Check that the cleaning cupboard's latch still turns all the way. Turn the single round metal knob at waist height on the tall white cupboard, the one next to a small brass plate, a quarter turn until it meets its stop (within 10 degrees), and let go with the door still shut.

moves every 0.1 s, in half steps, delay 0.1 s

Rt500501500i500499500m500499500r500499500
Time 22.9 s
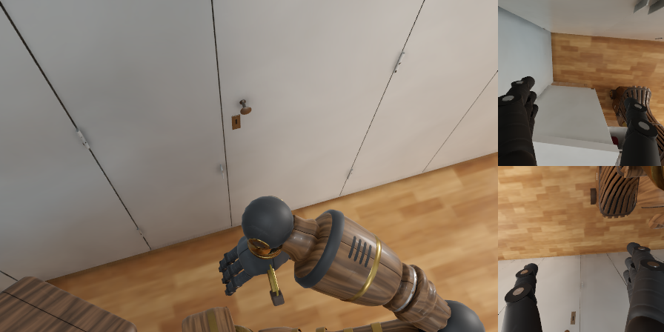C561 R505706306500600500404500471126t500425645i523574647m500574647r477574647e577680273 L238706300500600500596500529126t500576645i523426647m500426647r477426647e304655245

R496502510500498503500t500509500i500491500m500491500r500491500
R491506524500496506500t500512500i500488500m500488500r500488500
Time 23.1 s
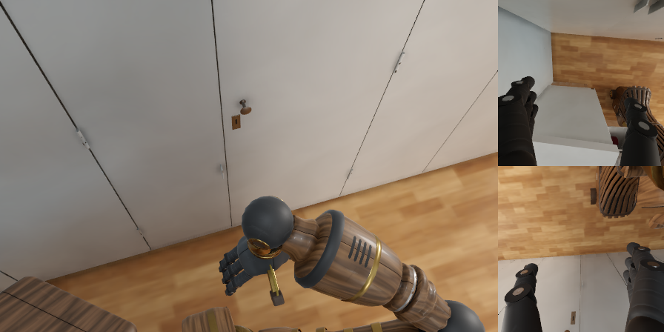C561 R505706306500600500404500471126t500425645i523573647m500573647r477573647e577680273 L238706300500600500596500529126t500576645i523426647m500426647r477426647e304655245

R483512544499494510500t500511500i500489500m500489500r500489500
R475518561499490513500t500508499i500490499m500490499r500490499
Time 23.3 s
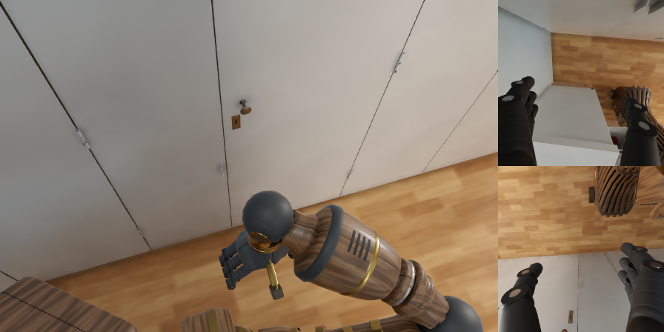C561 R504707310497600500405497469112t500434646i523564647m500564647r477564647e577680275 L238706300500600500596500529126t500576645i523426647m500426647r477426647e304655245

R469522576500488517500t500507499i500489499m500489499r500489499
R467526584501488523500t500506500i500489500m500489500r500489500
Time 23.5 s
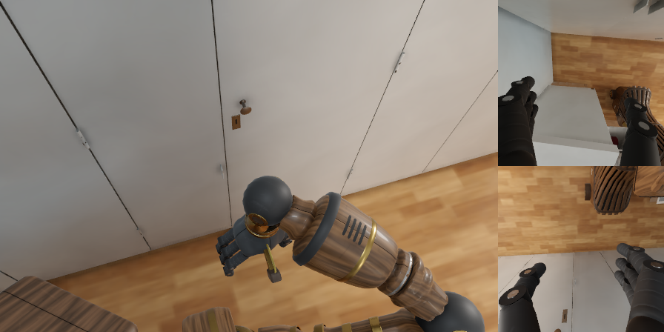C561 R501709315493600499406493466105t500437646i523560647m500560647r477560647e576677275 L238706300500600500596500529126t500576645i523426647m500426647r477426647e304655245

R465530591502488527500t500507500i500488500m500488500r500488500
R468532594504486528500t500507500i500487500m500487500r500487500
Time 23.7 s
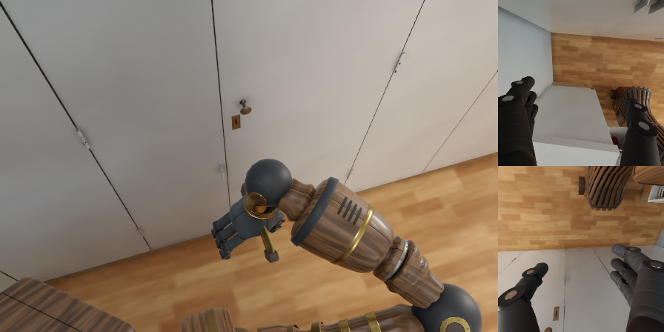C561 R496712327482598497410483461092t500441645i523551647m500551647r477551647e575675278 L238706300500600500596500529126t500576645i523426647m500426647r477426647e304655245

R470532593505488530500t500508500i500488500m500488500r500488500
R470532593506490531500t500509500i500495500m500495500r500495500
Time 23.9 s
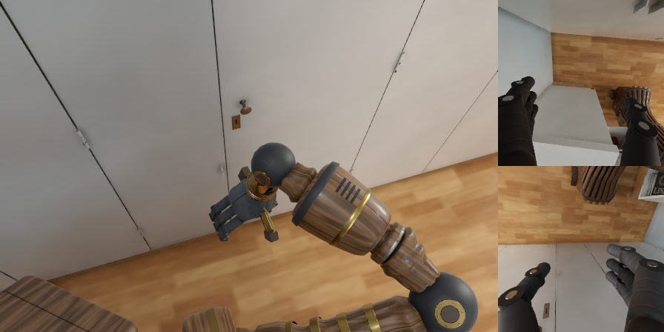C561 R493716337472596497414474456080t500445645i523543647m500543647r477543647e573673282 L238706300500600500596500529126t500576645i523426647m500426647r477426647e304655245

R471534591509490534500t500510499i500496500m500496500r500496500
R475536590511492535500t500510500
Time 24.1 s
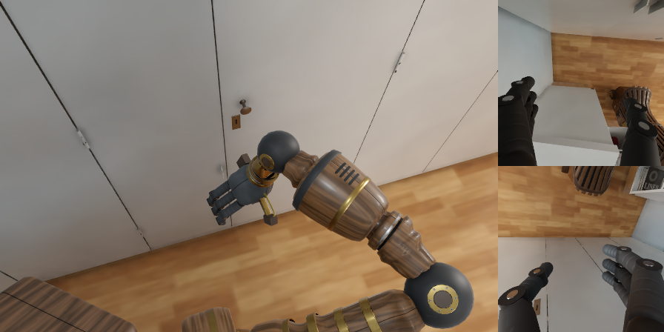C561 R490720347461592497419465452072t500449645i523540647m500540647r477540647e572671286 L238706300500600500596500529126t500576645i523426647m500426647r477426647e304655245

R479538585511494535500t500499500i500499500m500499500r500499500
R482538580511496535500t500505500i500495500m500495500r500495500
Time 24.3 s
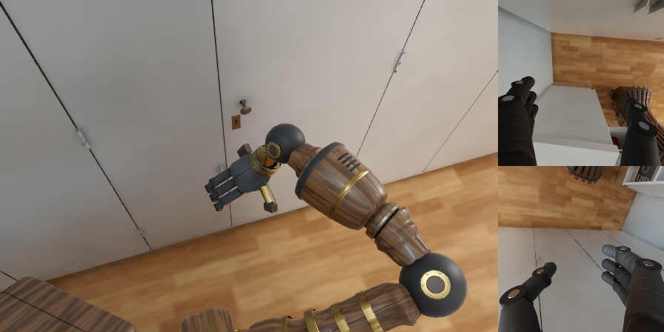C561 R488723355452588499425458449067t500454645i523539647m500539647r477539647e571672290 L238706300500600500596500529126t500576645i523426647m500426647r477426647e304655245

R482538574514498535500i500499500m500499500r500499500
R483538567515500534500t500504500
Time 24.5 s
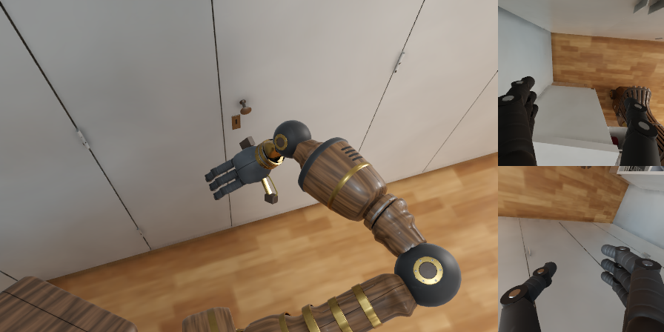C561 R486727363441581500432450446066t500454645i523538647m500538647r477538647e569672294 L238706300500600500596500529126t500576645i523426647m500426647r477426647e304655245

R486534561515502534500t500505500
R487528557516504535500t500505500i500498500m500498500r500498500
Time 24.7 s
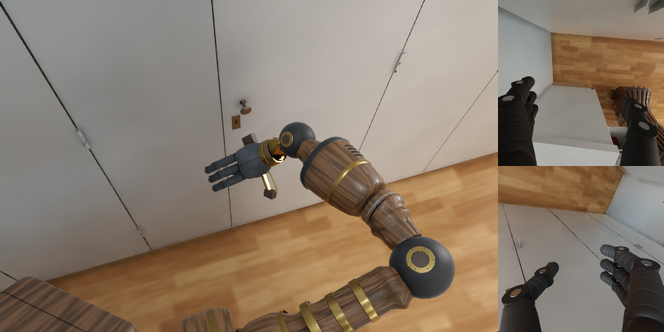C561 R483733372429570505440444443061t500457645i523537647m500537647r477537647e568673297 L238706300500600500596500529126t500576645i523426647m500426647r477426647e304655245

R488524550518506534500t500510498i500495499m500495499r500495499
R490520543519508532500t500501500i500501500m500501500r500501500
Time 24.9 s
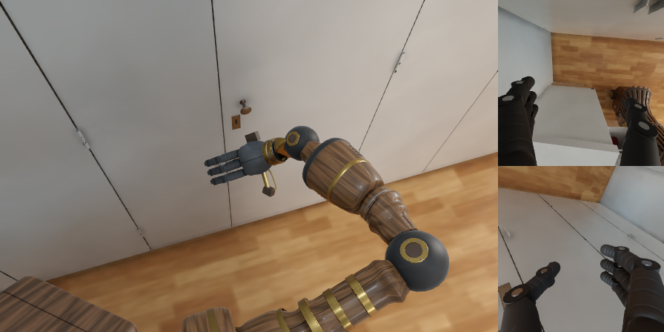C561 R482735378421560510447440440058t500460645i523536647m500536647r477536647e568675300 L238706300500600500596500529126t500576645i523426647m500426647r477426647e304655245

R491516538518510531500
R490512534519510529500
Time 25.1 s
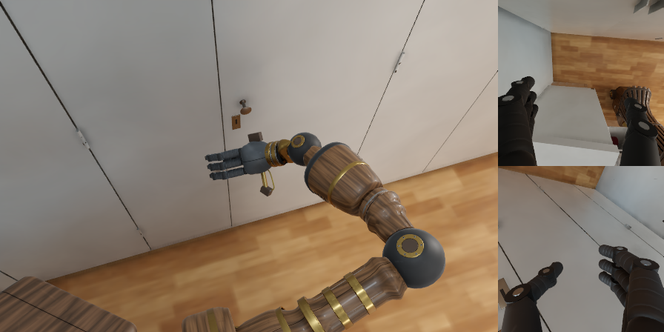C561 R481737383415549516452438437054t500463645i523535646m500535646r477535646e568677302 L238706300500600500596500529126t500576645i523426647m500426647r477426647e304655245

R487508529520514528500
R485504524522516526500
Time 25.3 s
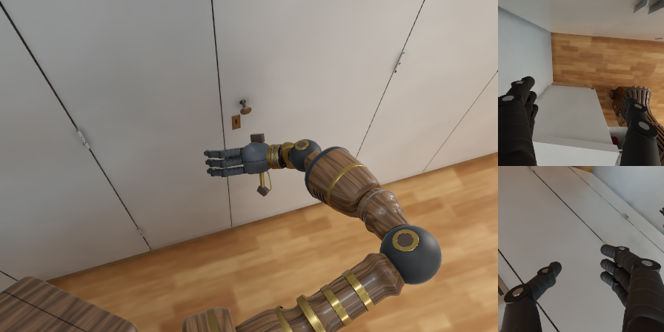C561 R480738386411541521456438436058t500462645i523537647m500537647r477537647e567679304 L238706300500600500596500529126t500576645i523426647m500426647r477426647e304655245

R486502520522518524500
R491502519519520521500
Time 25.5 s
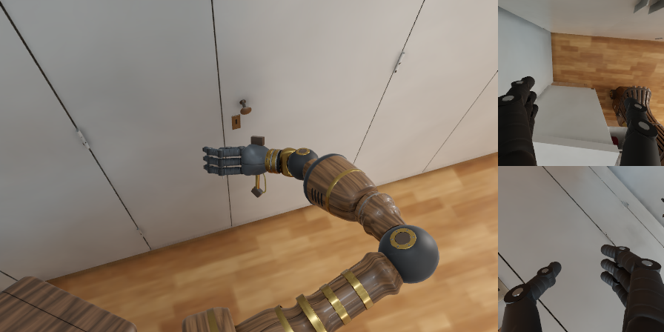C561 R478739390409528531458439433059t500461645i523537647m500537647r477537647e567681305 L238706300500600500596500529126t500576645i523426647m500426647r477426647e304655245

R495502517520522519500
R499502516520524516500
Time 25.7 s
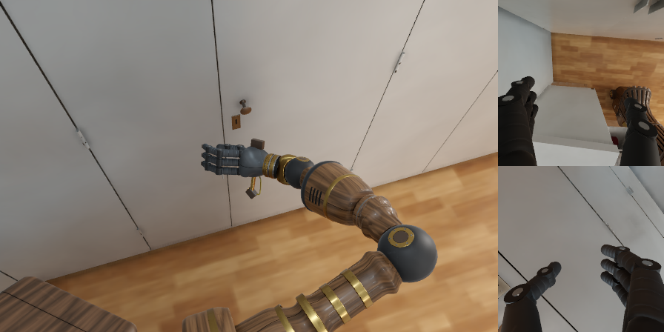C561 R477739392410518540458440432059t500461645i523537647m500537647r477537647e567683306 L238706300500600500596500529126t500576645i523426647m500426647r477426647e304655245

R503502514519526515500
R507500515517528514500
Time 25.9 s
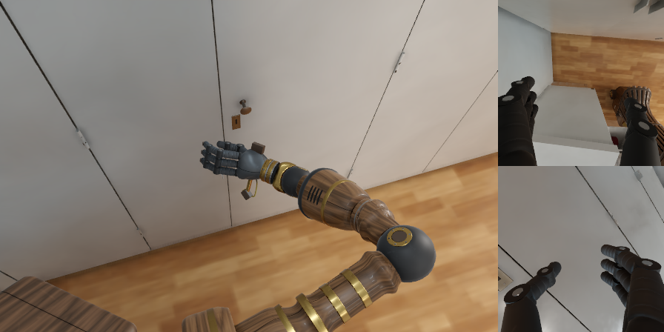C561 R477739394413510549455443432059t500461645i523537647m500537647r477537647e567685306 L238706300500600500596500529126t500576645i523426647m500426647r477426647e304655245

R513498515514532511500
R517498517514532508500
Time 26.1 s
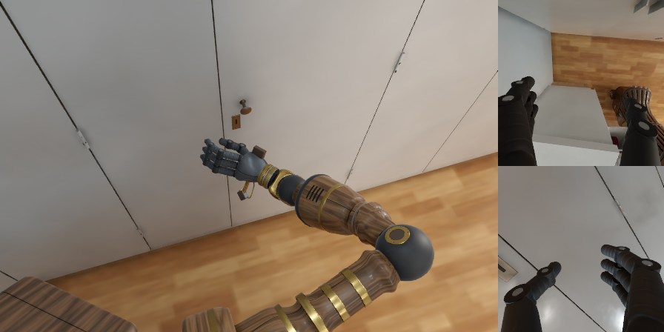C561 R478739396419502559450445433059t500461645i523537647m500537647r477537647e567686307 L238706300500600500596500529126t500576645i523426647m500426647r477426647e304655245

R524500518513534507500
R532500519511536505500
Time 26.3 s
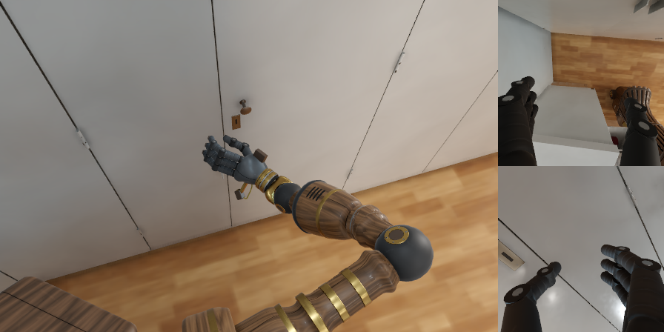C561 R480739398427497568444446437059t500461645i523537647m500537647r477537647e567687307 L238706300500600500596500529126t500576645i523426647m500426647r477426647e304655245

R537498519510536504500
R540496519506536503500
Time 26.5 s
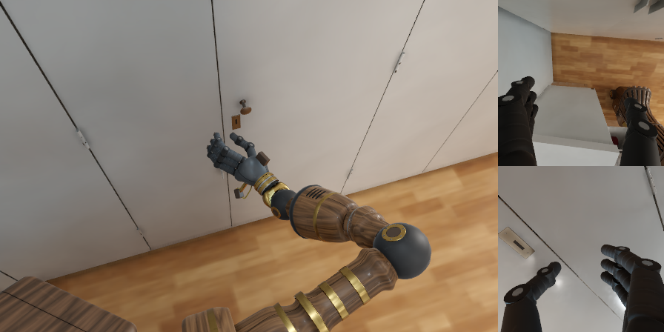C561 R484739400437493577436448443059t500461645i523537647m500537647r477537647e567687308 L238706300500600500596500529126t500576645i523426647m500426647r477426647e304655245

R541496517504536501500
R540494516503536497500
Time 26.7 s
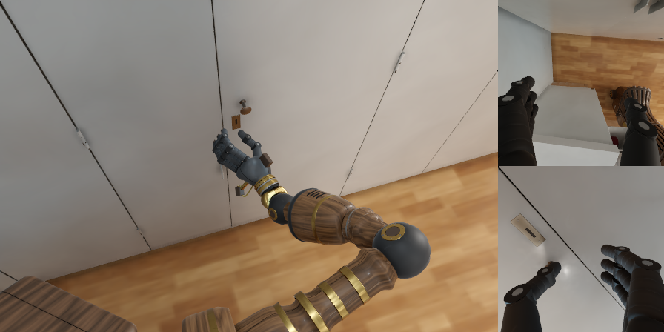C561 R488738402445491583431448449059t500461645i523537647m500537647r477537647e566687309 L238706300500600500596500529126t500576645i523426647m500426647r477426647e304655245

R539494515500534494500
R537492513500530494500
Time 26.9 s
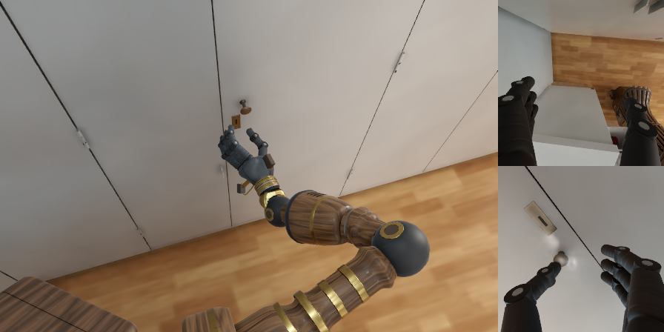C561 R494738404460491591423450461059t500461645i523537647m500537647r477537647e566686309 L238706300500600500596500529126t500576645i523426647m500426647r477426647e304655245

R531492511498524496500
R523494508498518496500
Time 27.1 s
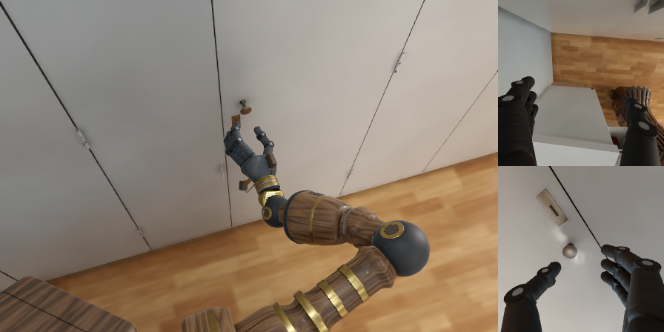C561 R497737406467492594419451468059t500461645i523537647m500537647r477537647e566686309 L238706300500600500596500529126t500576645i523426647m500426647r477426647e304655245

R516496504500512497500
R507496501500506500500
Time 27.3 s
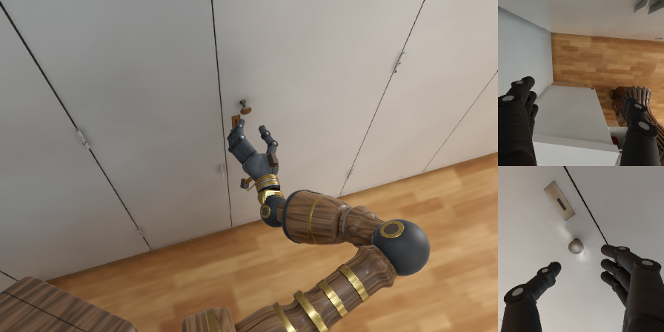C561 R500737407475493597416452475059t500461645i523537647m500537647r477537647e566685309 L238706300500600500596500529126t500576645i523426647m500426647r477426647e304655245

hold
hold
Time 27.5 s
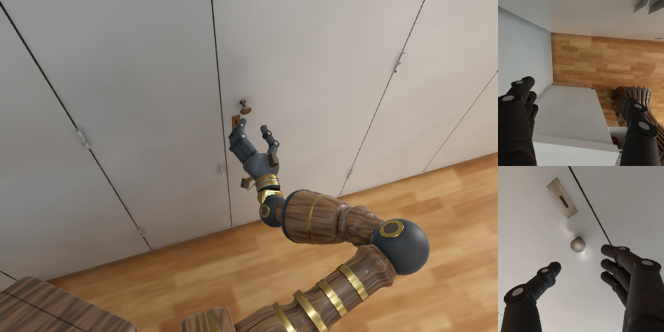C561 R501736407477493597415452476059t500461645i523537647m500537647r477537647e565685309 L238706300500600500596500529126t500576645i523426647m500426647r477426647e304655245

R499500499
hold
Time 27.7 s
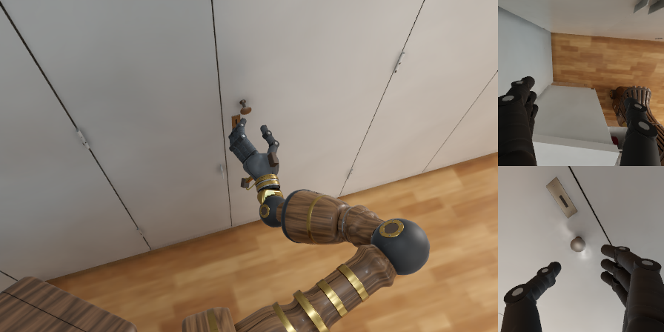C561 R501736407477493597416452476059t500461645i523537647m500537647r477537647e565685310 L238706300500600500596500529126t500576645i523426647m500426647r477426647e304655245

hold
R499498516497498500500t500505500i500495500m500495500r500495500
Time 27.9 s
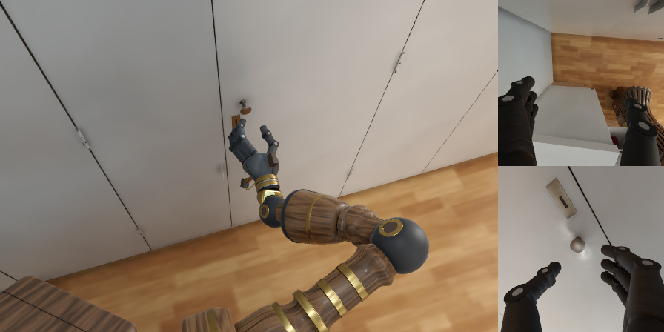C561 R501736407477493597416452476059t500461645i523537647m500537647r477537647e565684310 L238706300500600500596500529126t500576645i523426647m500426647r477426647e304655245

R498498531494494497500
R494500544493492496500t500505500i500495500m500495500r500495500
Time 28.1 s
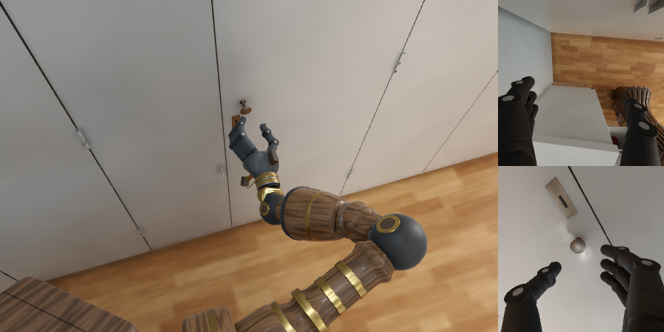C561 R501736408476494597416452476058t500461645i523537647m500537647r477537647e564683311 L238706300500600500596500529126t500576645i523426647m500426647r477426647e304655245

R493500551491494497500t500505500i500495500m500495500r500495500
R491500547493496499500t500505500i500495500m500495500r500495500
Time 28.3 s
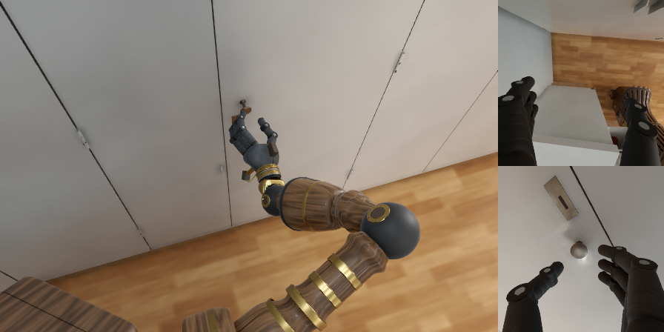C561 R500736413473497596416452475051t500465645i523533647m500533647r477533647e560678315 L238706300500600500596500529126t500576645i523426647m500426647r477426647e304655245

R491500536t500505500i500495500m500495500r500495500
R493498521499498499500t500506500i500495500m500495500r500495500 L501498499
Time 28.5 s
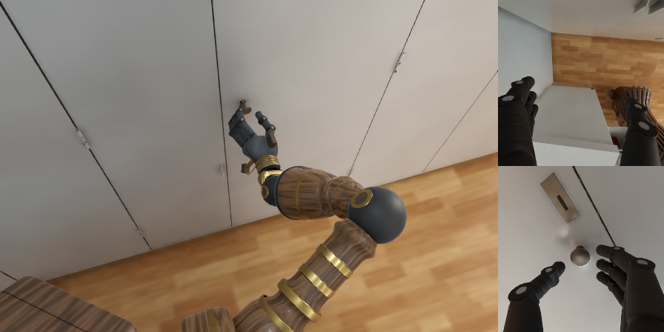C561 R499737418471499596416452474046t500467645i523531647m500531647r477531647e553673320 L238706300500600500596500529126t500576645i523426647m500426647r477426647e304655245

R497498511t500506500i500495500m500495500r500495500
Rt500506500i500495500m500495500r500495500
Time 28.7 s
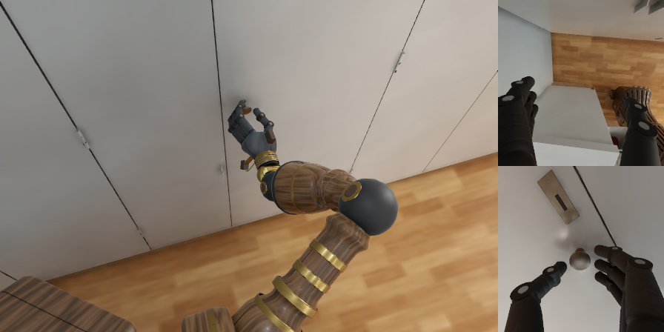C561 R498737421470500596416452474040t500470645i523528647m500528647r477528647e550671322 L238706300500600500596500529126t500576645i523426647m500426647r477426647e304655245

Rt500506500i500495500m500495500r500495500
R500500500t500506500i500495500m500495500r500495500
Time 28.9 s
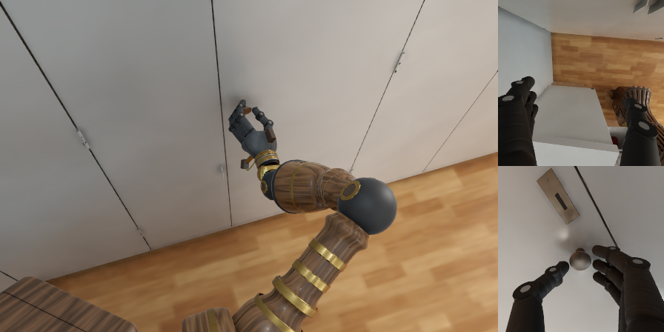C561 R498737422470500595416452474034t500473645i523525647m500525647r477525647e549670323 L238706300500600500596500529126t500576645i523426647m500426647r477426647e304655245

Rt500506500i500495500m500495500r500495500
Rt500501500i500495500m500495500r500495500
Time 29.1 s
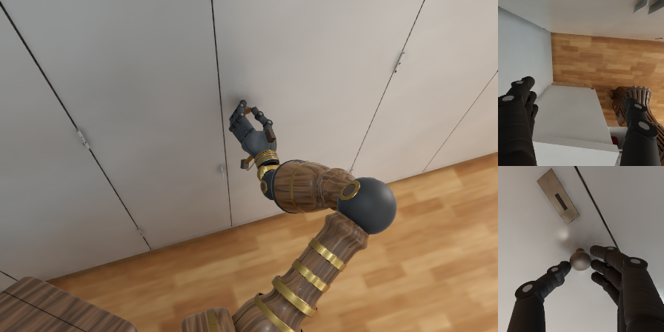C561 R498737422470500595416453474028t500476645i523521647m500522647r477521647e549670323 L238706300500600500596500529126t500576645i523426647m500426647r477426647e304655245

Ri500495500m500500499r500495500
Rt500500499i500495500m500500499r500495500
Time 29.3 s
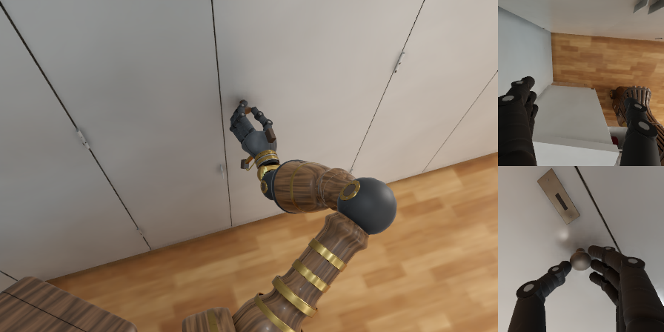C561 R498737422470500595416453474027t500477646i523519647m500522647r477519647e549670323 L238706300500600500596500529126t500576645i523426647m500426647r477426647e304655245

Ri500495500r500495500
Ri500495500r500495500
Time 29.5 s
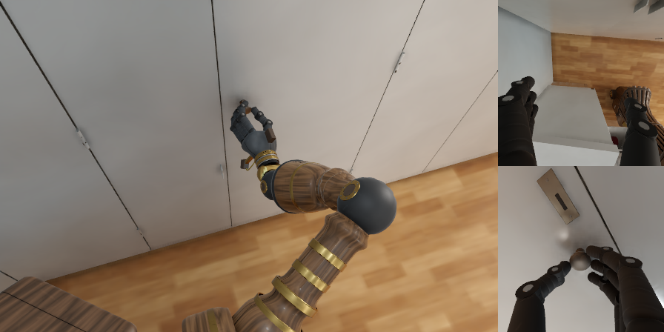C561 R498737422470500595416453474028t500476645i523516647m500522646r477516647e549670323 L238706300500600500596500529126t500576645i523426647m500426647r477426647e304655245

R500498500i500499500r500495500
Rr500495500
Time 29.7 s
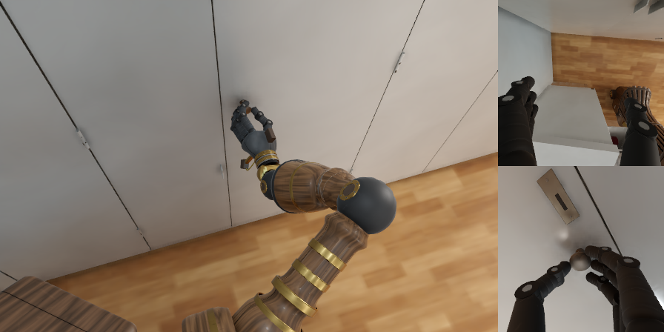C561 R498737422470500595416453474028t500476645i523515647m500522646r477514647e549670323 L238706300500600500596500529126t500576645i523426647m500426647r477426647e304655245

Ri500501499r500495500
Rt500501500r500495500
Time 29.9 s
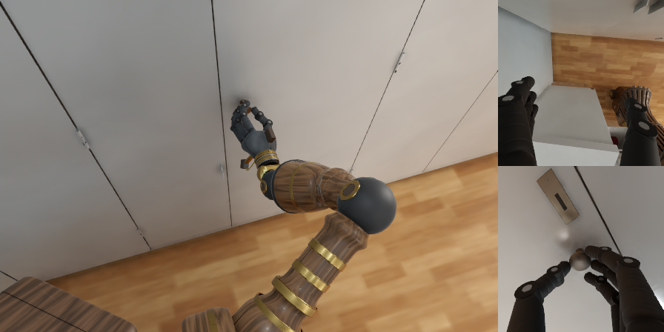C561 R498737422470500595416453474029t500476645i523515647m500522646r477510647e549670323 L238706300500600500596500529126t500576645i523426647m500426647r477426647e304655245

Rr500495500
Rt500508498i500495499m500497500r500497499
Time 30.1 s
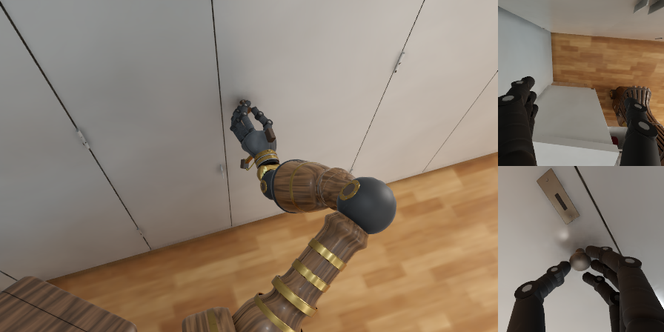C561 R498737422470500595416453474028t500476645i523516647m500522646r477508647e549670323 L238706300500600500596500529126t500576645i523426647m500426647r477426647e304655245

Rt500516494i500491497m500492498r500494496
Rt500523491i500487496m500489497r500492495
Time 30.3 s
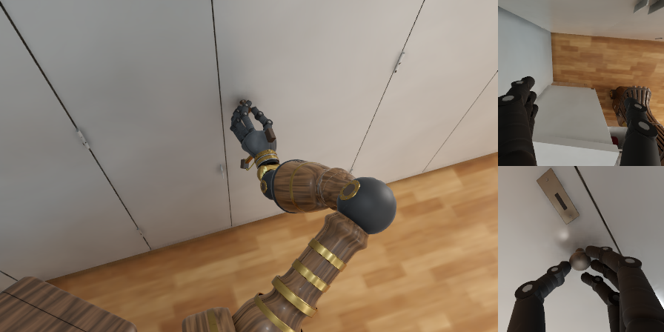C561 R498737422470500595416452474027t500477645i523515646m500521646r477505646e549670323 L238706300500600500596500529126t500576645i523426647m500426647r477426647e304655245

Rt500521491
Rt500519493m500489497
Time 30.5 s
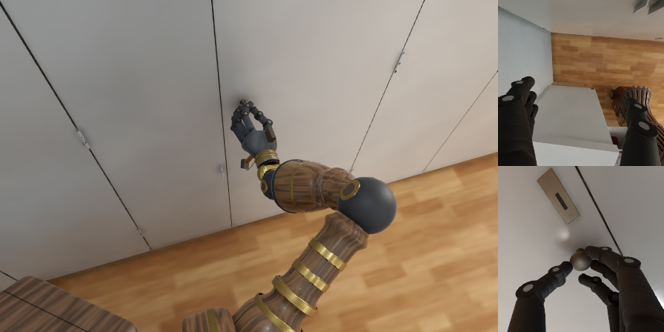C561 R498737422470500596416452474025t500478644i523515646m500521646r477502644e549670323 L238706300500600500596500529126t500576645i523426647m500426647r477426647e304655245

Rt500520491i500487495m500488496r500498499
R499498499501500501500t500520492
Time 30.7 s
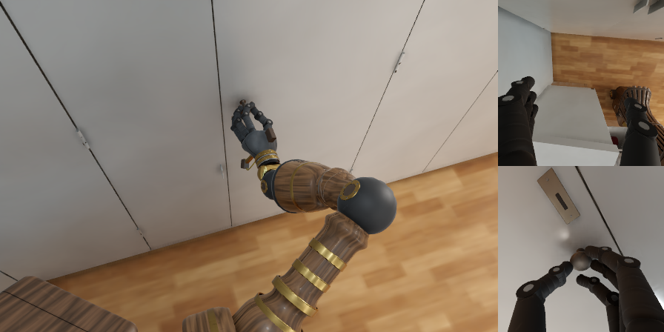C561 R498737422470500595416452474024t500479644i523515647m500521646r477498642e549670323 L238706300500600500596500529126t500576645i523426647m500426647r477426647e304655245

R499498499499500507500
R500498497496502513500
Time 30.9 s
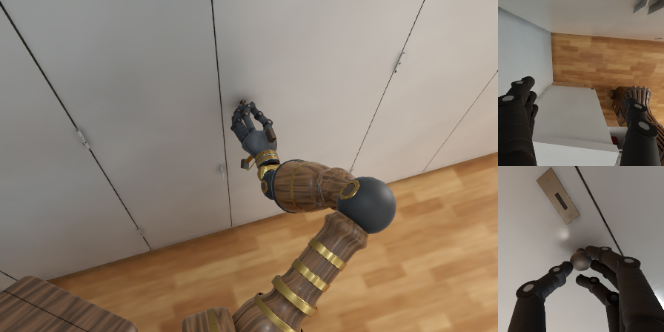C561 R498737422470500595417451474024t500479644i523515646m500521646r477498642e549670323 L238706300500600500596500529126t500576645i523426647m500426647r477426647e304655245

R500498497492500520500 L500498497
R499500499491500527500
